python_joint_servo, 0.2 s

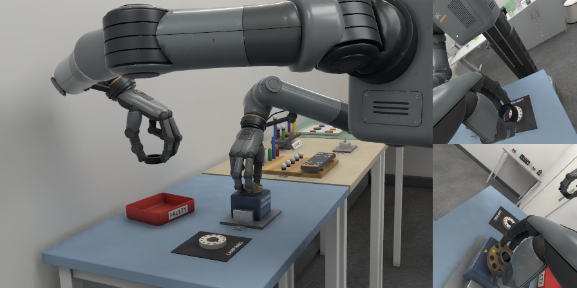R joints 28 29 -33 109 74 -88 -50, 467 -27 88, -1 1 -100, -26 96 1, 49, tips 17 14 124, 27 80 125, 6 81 124, -13 40 63. L joints 67 70 -72 77 -56 103 56, 486 256 212, -2 0 -100, 83 56 -2, 31, tips 16 -23 123, 26 -71 124, 6 -71 124, -14 -43 56. Torso joints 727. Base. Camera -289 897 420, 67 -72 -19, -73 -68 -4
right.servo_j([0.495, 0.509, -0.577, 1.894, 1.284, -1.537, -0.874])
right.gripper.move(0.049)
right.move_thumb(0.017, 0.014, 0.124)
right.move_index(0.027, 0.080, 0.125)
right.move_middle(0.006, 0.081, 0.124)
right.move_ring(-0.013, 0.040, 0.063)
left.servo_j([1.168, 1.223, -1.252, 1.350, -0.985, 1.791, 0.970])
left.gripper.move(0.031)
left.move_thumb(0.016, -0.023, 0.123)
left.move_index(0.026, -0.071, 0.124)
left.move_middle(0.006, -0.071, 0.124)
left.move_ring(-0.014, -0.043, 0.056)
torso.move(0.727)
base.move(0.000, 0.000, 0.000)

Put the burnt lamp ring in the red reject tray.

right.servo_j([0.516, 0.512, -0.554, 1.921, 1.295, -1.557, -0.817])
right.gripper.move(0.034)
right.move_thumb(0.019, 0.041, 0.118)
right.move_index(0.026, 0.065, 0.123)
right.move_middle(0.006, 0.066, 0.121)
right.move_ring(-0.013, 0.040, 0.060)
left.gripper.move(0.016)
left.move_thumb(0.018, -0.044, 0.117)
left.move_index(0.025, -0.060, 0.122)
left.move_middle(0.006, -0.061, 0.121)
left.move_ring(-0.013, -0.043, 0.056)
